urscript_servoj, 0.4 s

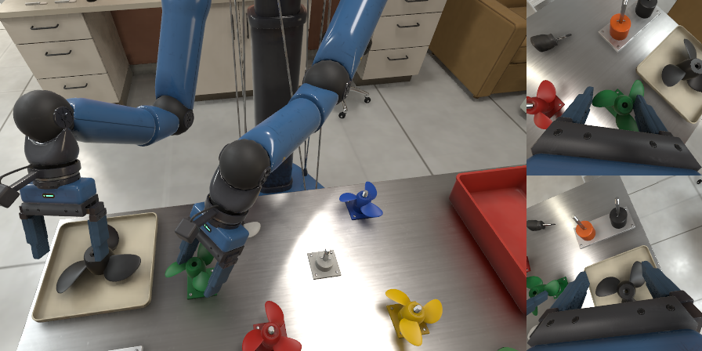R joints 31 25 107 11 -103 165, 576 -467 143, 51 -10 -86, -19 -98 0, 94. L joints -39 46 58 9 -73 164, 622 -262 91, 32 -44 -84, -82 -58 0, 72. Torso joints 656. Camera 883 -177 631, -65 8 -75, 14 99 -1
servoj([0.5415, 0.4376, 1.8751, 0.1857, -1.7934, 2.8790]) # right
rq_move(0) # right
servoj([-0.6763, 0.8078, 1.0141, 0.1569, -1.2668, 2.8608]) # left
rq_move(60) # left
set_torso([0.656])

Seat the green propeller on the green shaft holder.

servoj([-0.6765, 0.7979, 1.0037, 0.1575, -1.2465, 2.8579]) # left
rq_move(81) # left
